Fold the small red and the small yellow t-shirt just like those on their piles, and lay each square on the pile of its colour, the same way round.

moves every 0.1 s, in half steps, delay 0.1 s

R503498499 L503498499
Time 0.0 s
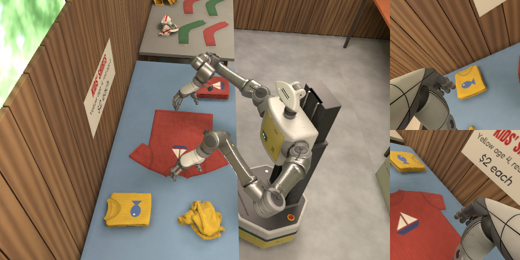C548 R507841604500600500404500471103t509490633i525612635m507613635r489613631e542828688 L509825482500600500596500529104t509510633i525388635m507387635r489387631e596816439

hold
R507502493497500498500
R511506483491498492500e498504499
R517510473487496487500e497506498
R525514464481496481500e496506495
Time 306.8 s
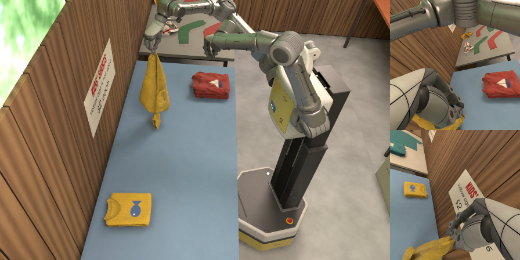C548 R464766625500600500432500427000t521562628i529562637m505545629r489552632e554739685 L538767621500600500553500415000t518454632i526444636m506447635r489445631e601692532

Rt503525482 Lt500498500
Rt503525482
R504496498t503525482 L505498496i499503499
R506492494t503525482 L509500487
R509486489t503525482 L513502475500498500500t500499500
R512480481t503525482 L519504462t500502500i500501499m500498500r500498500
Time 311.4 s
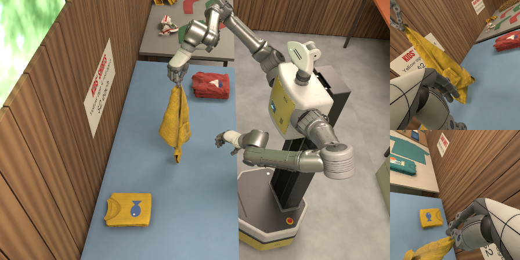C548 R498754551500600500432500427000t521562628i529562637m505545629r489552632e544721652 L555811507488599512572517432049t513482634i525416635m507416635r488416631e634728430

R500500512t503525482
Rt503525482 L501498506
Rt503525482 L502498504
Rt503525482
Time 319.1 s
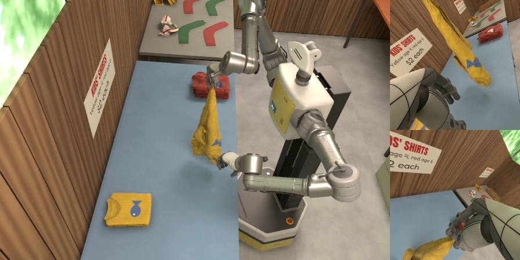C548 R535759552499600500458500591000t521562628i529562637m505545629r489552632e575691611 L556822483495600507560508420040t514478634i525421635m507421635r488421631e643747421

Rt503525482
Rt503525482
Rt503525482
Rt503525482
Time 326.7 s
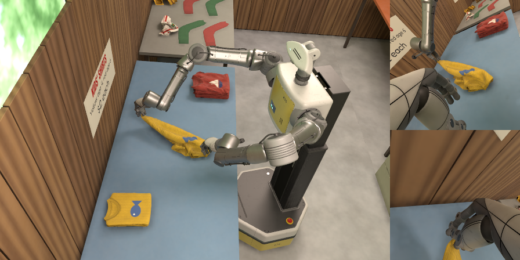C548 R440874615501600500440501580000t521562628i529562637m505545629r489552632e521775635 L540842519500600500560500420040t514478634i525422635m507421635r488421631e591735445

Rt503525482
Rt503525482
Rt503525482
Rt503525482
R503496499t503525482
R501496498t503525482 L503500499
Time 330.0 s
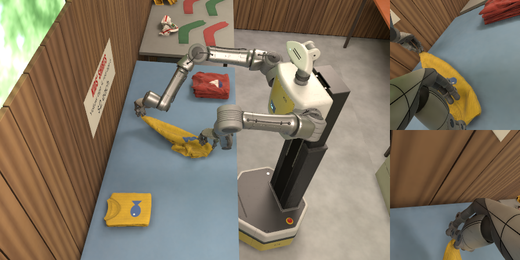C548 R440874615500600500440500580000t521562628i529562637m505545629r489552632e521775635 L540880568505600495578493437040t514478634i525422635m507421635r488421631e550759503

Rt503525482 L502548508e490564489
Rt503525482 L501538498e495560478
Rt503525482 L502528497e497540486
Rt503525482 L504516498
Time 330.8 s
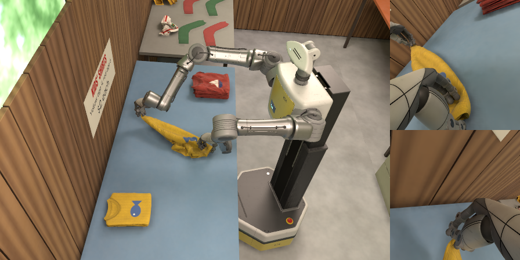C548 R440874615500600500440500580000t521562628i529562637m505545629r489552632e521775635 L540892570505600495578493438040t514478634i525422635m507421635r488421631e549771501

Rt503525482
Rt503525482
Rt503525482
Rt503525482
Rt503525482 L502498497
Rt503525482
Rt503525482
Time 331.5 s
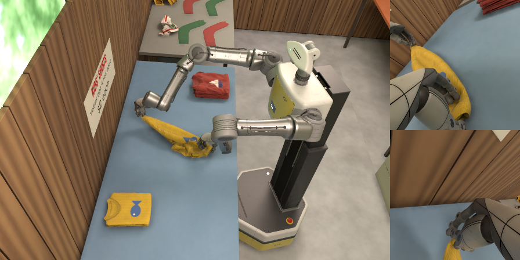C548 R440874615500600500440500580000t521562628i529562637m505545629r489552632e521775635 L540892570505600495578493438040t514478634i525422635m507421635r488421631e549771501

Rt503525482
Rt503525482 L503500499
Rt503525482
Rt503525482 L503502499
Rt503525482 L501504498
Rt503525482 Lt500497500i500502500m500503500r500502500
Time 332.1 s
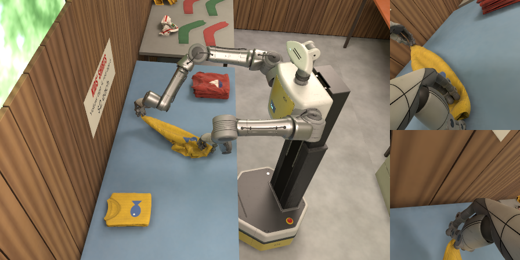C548 R440874615500600500440500580000t521562628i529562637m505545629r489552632e521775635 L540892570505600495578493438040t514478634i525422635m507421635r488421631e549772501

Rt503525482 L500502500t501490498i500505499r500505500
Rt503525482 L499504502t500498500i500501500m500501500r500501500
Rt503525482 L498502503t500498500i500503500m500503500r500503500
Rt503525482 L499502502t500499501i500503501m500504501r500504500
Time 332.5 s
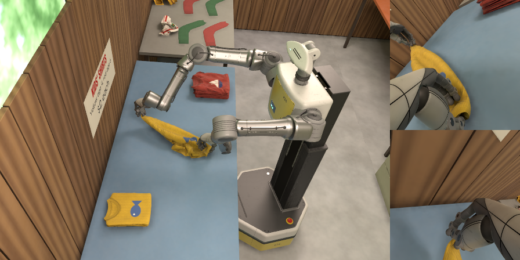C548 R440874615500600500440500580000t521562628i529562637m505545629r489552632e521775635 L539892571505600496578493438032t515473634i525425635m506424635r488424631e549772501

Rt503525482 L497502501i500503500
Rt503525482 L497502501t501496500i500504500m500504500r500505500
Rt503525482 L499502502t501493498i500504499r500505500
Rt503525482 L499502502t502475492i499513497m500507498r500505500
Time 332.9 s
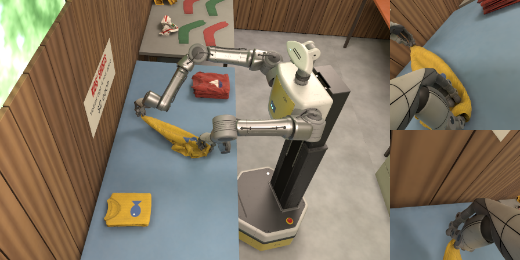C548 R440874615500600500440500580000t521562628i529562637m505545629r489552632e521775635 L538892571505600496578493438023t515469634i525430635m506429635r488430631e549773502

Rt503525482 L497502501t505461483i498521493m500511496
Rt503525482 L497502501t505462480i497522491m500512495r500502500
Rt503525482 L498500503t503472484i497519492m499510496r500503500
Rt503525482 L498500503t503472484i497520491m499510496r500503500
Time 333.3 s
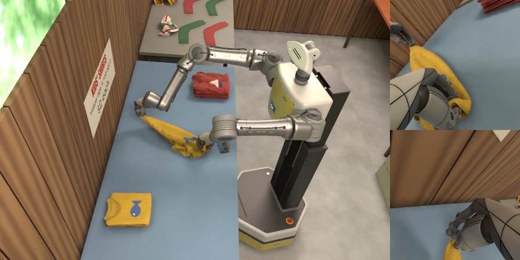C548 R440874615500600500440500580000t521562628i529562637m505545629r489552632e521775635 L537893572505600495578493438000t519452629i523436633m507436633r488434631e549773503

Rt503525482 L496500502t503472484i498521491r500503500
Rt503525482 L496502502t503471484i499523491m500510497r500503500
Rt503525482 L496502502t503471483i500523490
Rt503525482 Lt503471483i502524490m500509497r500502500
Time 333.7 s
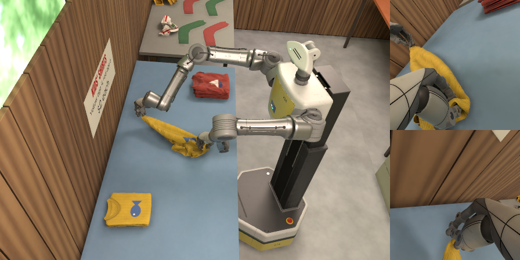C548 R440874615500600500440500580000t521562628i529562637m505545629r489552632e521775635 L536893573505600495578493438000t519452630i519436634m506439633r489438631e549773503

Rt503525482 Lt504469482i503525489m500510496r500502500
Rt503525482 Lt504469482r500502500
Rt503525482 Lt504469482i502525489
Rt503525482 Lt504469481
Rt503525482 Lt504469481m500511495r500501500
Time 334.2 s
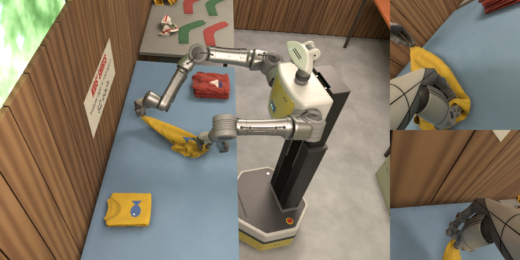C548 R440874615500600500440500580000t521562628i529562637m505545629r489552632e521775635 L536893573505600495578493438000t519451630i522436635m506439634r489440631e549773503

Rt503525482 Lt504469481i499526488
Rt503525482 Lt504469481r500501500
Rt503525482 Lt504468481r500501500
Rt503525482 Lt504468481
Rt503525482 Lt504468481
R503496499t503525482 L503500499t504468481m499512495
R504490500t503525482 L503492499t504468481r500501500
R505480503t503525482e502500511 L502480497t504468481i498527488
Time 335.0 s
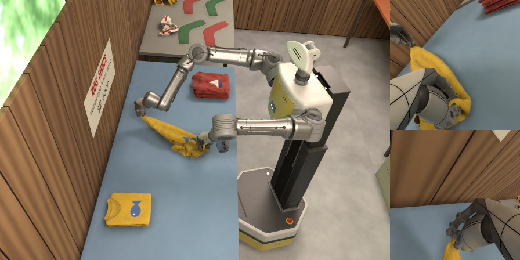C548 R440874615500600500440500580000t521562628i529562637m505545629r489552632e521774635 L536892573505600495578493438000t519450630i522436635m506439634r489442631e549772503

R506470506t503525482e503500518 L502464497t504468481
R508464510500498500500t503525482 L502452497502500501500t504468480i497528487m500513494r500501500
R511458509t503525482 L503442495502502501500t504467480
R514452511t503525482 L503436492502504501500t504467480r500502500e510442488
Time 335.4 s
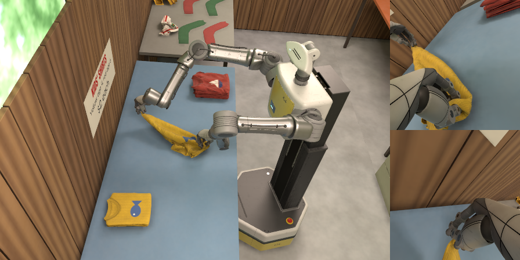C548 R441868617500600500439500579000t521562628i529562637m505545629r489552632e522770641 L536884573505600496578494438000t519450630i527437635m506439635r489443632e550763501

R515450514500498500500t503525482 L502434489502504501500t504467480m499514493e513438487
R515450517t503525482 L502434489502502501500t504467479i493527487e516442486
R516450515500498500500t503525482 L504434490502502501500t504467479
R518450516500496500500t503525482 L500434488502504501500t504467479
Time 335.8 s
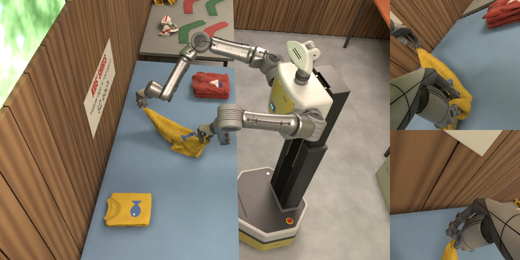C548 R444857620499600500438500579000t521562628i529562637m505545629r489552632e525762647 L536870571504600497577495436000t519450630i527437635m507438635r489444632e554749498

R520448517t503525482 L501434487502504501500t504467479
R521450518501498498500t503525482 L502434485502504501500t504467479
R523450520501496498500t503525482e517466522 L501434484500506500500t504467479e530442483
R527450522500496500500t503525482 L501436484500506500500t504467479e531442484
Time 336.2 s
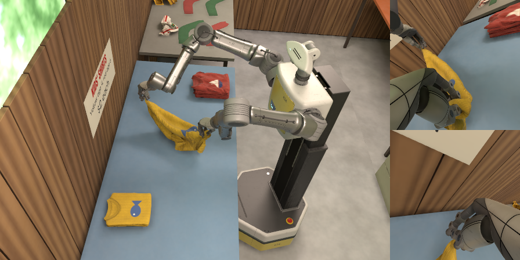C548 R447848624499600500437500577000t521562628i529562637m505545629r489552632e528756653 L536857568503600498575497434000t519450631i527437636m507438635r489444632e558740494

R528450523500496500500t503525482 L502436482502506501500t504467479e533448478
R530450524501496498500t503525482 L500436478502506501500t504467479
R533450523501494498500t503525482 L500438474502506501500t504467479
R535450523500494500500t503525482 L501440472500506500500t504467479
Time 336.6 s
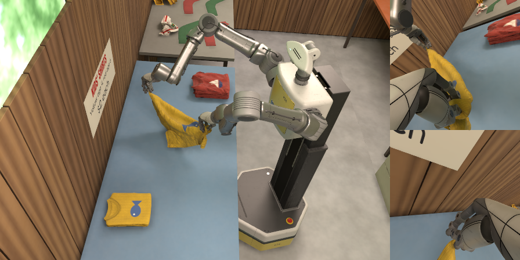C548 R453838629499600500434500575000t521562628i529562637m505545629r489552632e534747661 L535843565502600499572498430000t519450631i527437636m507438635r489444632e566727489

R537450524500494500500t503525482 L501440472500508500500t504467479
R538452526498494499500t503525482 L500438474502508501500t504467479
R539454528499494497500t503525482 L499440471502508501500t504467479
R539454525501494498500t503525482e534476531 L499444471500508500500t504467479
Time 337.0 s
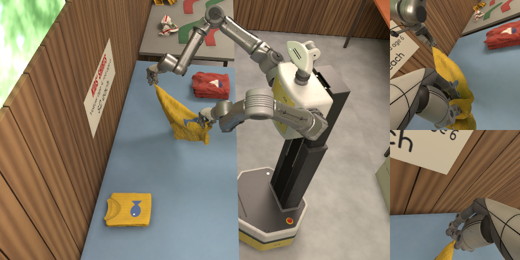C548 R461826635499600499430500572000t521562628i529562637m505545629r489552632e544740674 L535828558501600500567499426000t519450631i527437636m507438635r489444632e578716480

R536460521500496500500t503525482 L500452474500506500500t504467479
R530466517500496500500t503525482 L501460477500504500500t504467479
R522474514t503525482 L499470483500504500500t504467479
R515482510501498498500t503525482 L500480488500504500500t504467479
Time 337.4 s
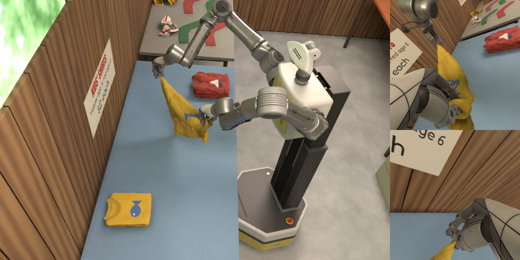C548 R468818640499600499428500569000t521562628i529562637m505545629r489552632e551737681 L535819553501600500564500423000t519450631i527437636m507438635r489444632e585710477

Rt503525482 Lt504467479
Rt503525482 Lt504467479
Rt503525482 Lt504467479
Rt503525482 Lt504467479
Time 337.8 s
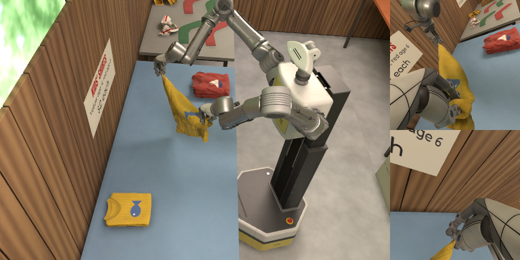C548 R469817641500600500427500568000t521562628i529562637m505545629r489552632e552737681 L534817552501600500563500422000t519450631i527437636m507438635r489444632e586710476

Rt503525482 Lt504467479
Rt503525482 Lt504467479
Rt503525482r500504500 Lt504467479
Rt503525482 Lt504467479
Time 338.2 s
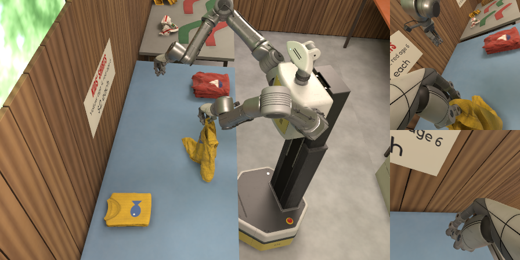C548 R469817641500600500427500568000t521562628i529562637m505545629r489552632e552737681 L534817552501600500563500422000t519450631i527437636m507438635r489444632e586710476

Rt503525482 Lt504467479
Rt502524484i491470486r500501500 Lt504467479
Rt504516489i492475490m500502501 Lt504467479
Rt502509493i494480492m501504502 Lt504467479
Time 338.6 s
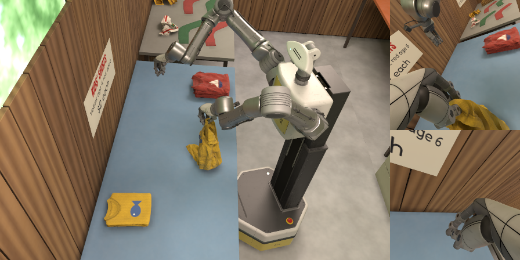C548 R469817641500600500427500568000t521562628i529562637m505545629r489555632e552737681 L534817552501600500563500422000t519450631i527437636m507438635r489444632e586710476

Rt501502497i495484495m501506503 Lt504467479
Rt499494500i496490498m501507504 Lt504467479
Rt497487503i496498500m501508504 Lt504467479
Rt498489503 Lt504467479
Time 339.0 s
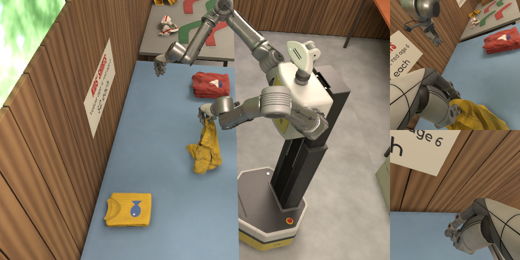C548 R469817641500600500427500568000t520558628i530559637m506549631r489555632e552737681 L534817552501600500563500422000t519450631i527437636m507438635r489444632e586710476

Rt498491502i498498499 Lt504467479
Rm500503502 Lt504467479
Ri500501500 Lt504467479
Lt504467479
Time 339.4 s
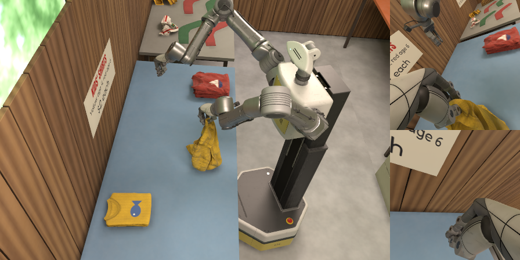C548 R469817641500600500427500568000t518548630i527556636m506554634r489555632e552737681 L534817552501600500563500422000t519450631i527437636m507438635r489444632e586710476

Rt500498500 Lt504467479
Lt504467479
Lt504467479
Lt504467479
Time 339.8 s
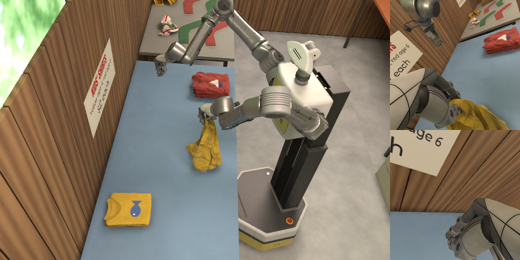C548 R469817641500600500427500568000t518545630i526555636m506555635r489555632e552737681 L534817552501600500563500422000t519450631i527437636m507438635r489444632e586710476

Rt499492502 Lt504467479
Rt498489501 Lt504467479
Rt498491501 Lt504467479
Rt499495501 Lt504467479
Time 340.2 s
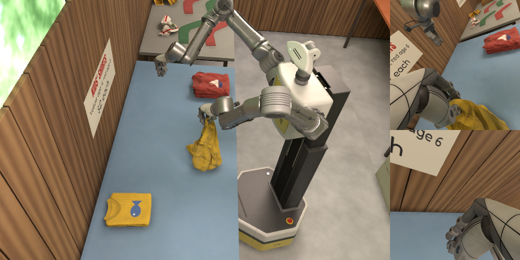C548 R469817641500600500427500568001t517537631i526554636m506555635r489555632e552737681 L534817552501600500563500422000t519450631i527437636m507438635r489444632e586710476

Rt499497501i501503501 Lt504467479
Ri500503501 Lt504467479
Rt500500501i500502500 Lt504467479
Rt500501501 Lt504467479
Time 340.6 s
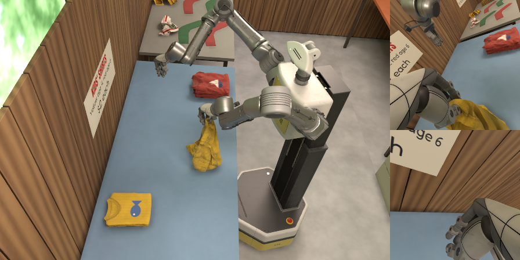C548 R469817641500600500427500568006t516533632i526556636m506555635r489555632e552737681 L534817552501600500563500422000t519450631i527437636m507438635r489444632e586710476

Lt504467479
Rt500503501i500502501 Lt504467479
R504500498500496500500 L502492497t504467479
R504502498500490500500t501505501i500506501m500505501r500505500 L502486494t504467479
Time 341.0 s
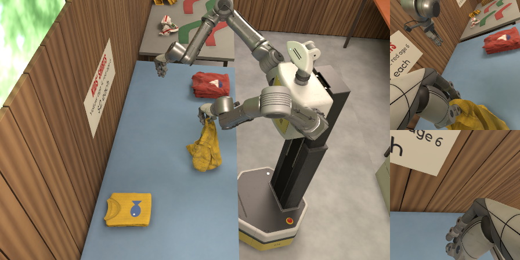C548 R469817641500600500426500568002t516536634i525554636m506555635r489555632e552737682 L534817552501600500563500422000t519450631i527437636m507438635r489444632e586709476

R505506496500484500500i500508500m500507501r500507500 L500480493t504467479
R503510495499480502500t501504500i500506499m500505500r500505500 L500472493500502500500t504467479
R503514492499474502500t500499500i500507500m500505500r500505500 L499466490t504467479
R502516489500468500500t500500501i500502500m500501500r500501500 L499460487500502500500t504467479
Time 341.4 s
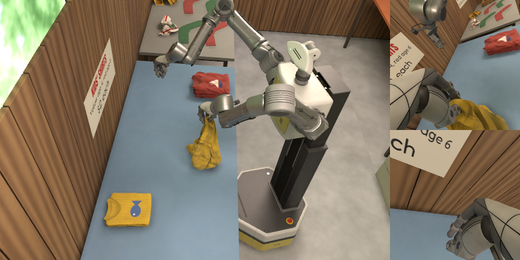C548 R469820640500600500417500555005t517540634i525561635m506561635r489562631e553739685 L533811551501600500562500422000t519450631i527437636m507438635r489444632e590706476

R502516489500466500500t499496500i500504500m500504500r500504500 L497458486t504467479
R502518489499466502500t500499500i500501500m500501500r500501500 L495458485500502500500t504467479
R502518489499466502500t499496500i500504500m500504500r500504500e506526520 L495460485t504467479
R502518489500466500500t500499500i500501500m500501500r500501500 L494462484t504467479
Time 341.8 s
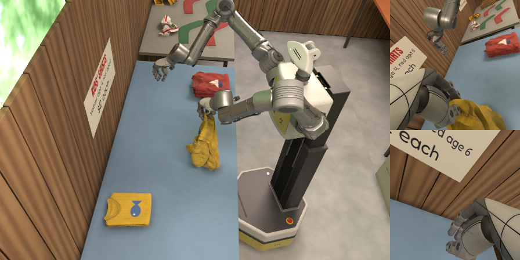C548 R469824638500600500406500535010t516537634i525564635m506564635r489564631e555741688 L532804548501600500561500421000t519450631i527437636m507438635r489444632e595702476

R503518488500464500500t499496500i500504500m500504500r500504500 L494460484500502500500t504467479
R503518488499464502500t500500499i500501500m500501500r500500499 L494462484t504467479
R503518488499466502500t499497500i500503500m500503500r500503500 L494464484t504467479e513492499
R501518487499466502500t500499500i500501500m500501500r500501500 L494464484t504467479
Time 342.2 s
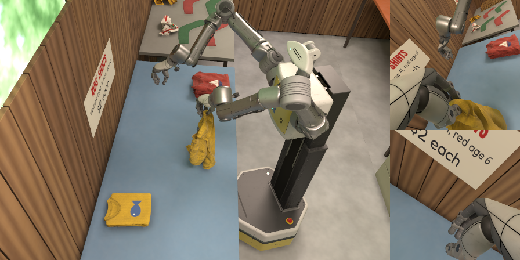C548 R469828636500600500400500508016t516535634i525567635m506567635r489567631e556746691 L530795545501600500561500420000t519450631i527437636m507438635r489444632e600699477

R501518487500466500500t499496500i500504500m500504500r500504500 L492464483t504467479
R501518487500466500500t500499500i500501500m500501500r500501500 L494466484t504467479
R504518486500466500500t499496500i500503500m500503500r500504500 L492466483t504467479e505500492
R505518484497466501500t500499500i500501500m500501500r500501500 L492468483t504467479e501506484
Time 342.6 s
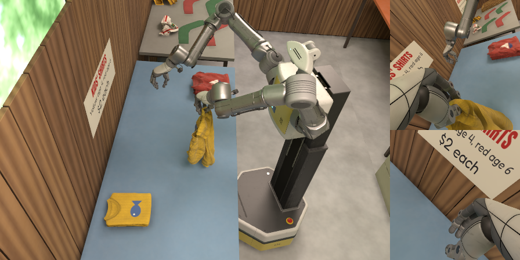C548 R469833633500600500402500482021t516532634i525570635m506570635r489570631e556748692 L528788542501600500561500420000t519450631i527437636m507438635r489444632e604697476

R505516482497466501500t499496500i500504500m500504500r500504500 L490468482t504467479e500508486
R506518483500466500500t500499500i500501500m500501500r500501500 L490468482t504467479e499510487
R509518482500466500500t499496500i500503500m500503500r500504500 L489470484t504467479e495510485
R509518482500466500500t500499500i500501500m500501500r500501500e484504488 L489470484t504467479e494510484
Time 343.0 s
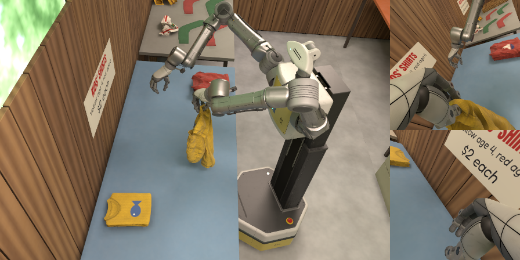C548 R470838629500600500411500454027t515529634i525572635m507572635r489573631e555748691 L525781538501600500561500420000t519450631i527437636m507438635r489444632e606698472

R509518482500466500500t499496500i500504500m500504500r500504500e483508489 L487470482t504467479e492512483
R510518480500466500500t500499500i500501500m500501500r500500501e483508486 L487472482t504467479e492516483
R511518479500466500500t499496500i500503500m500503500r500503500e479504482 L487474480t504467479e489516484
R511518479500466500500t500499500i500501500m500501500r500501500 L487472480t504467479e489516484
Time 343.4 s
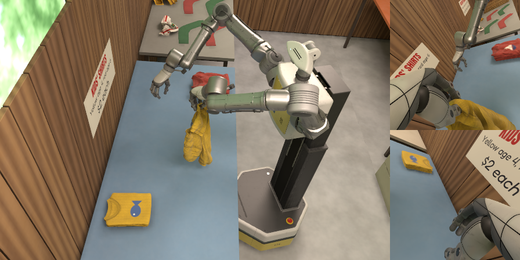C548 R471842626500600500424500435032t515526634i525575635m507575635r489576632e553749690 L522775535501600500561500420000t519450631i527437636m507438635r489444632e606700469

R510514480500468500500t499496500i500504500m500504500r500504500 L487474482t504467479e488516485
R511512483502472501500t500499500i500501500m500501500r500501500 L491480485t504467479e488514490
R510510485500478500500t499497500i500503500m500503500r500503500 L493484488t504467479e488512492
R508506488500484500500t499494500i500506500m500506500r500506500 L495488492t504467479e488512492
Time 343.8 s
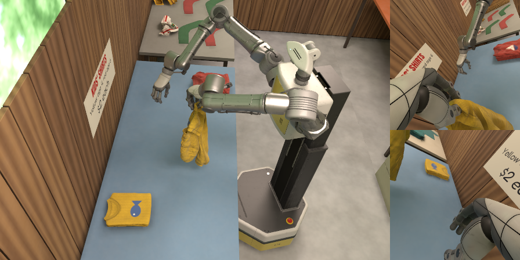C548 R473846622500600500441500419038t514524634i525578635m507578635r489578632e550751687 L519771531501600500561500420000t519450631i527437636m507438635r489444632e604703466

R506504494 L499492494t504467479
R505500496500498500500i500504500 Lt504467479
Lt504467479
Lt504467479
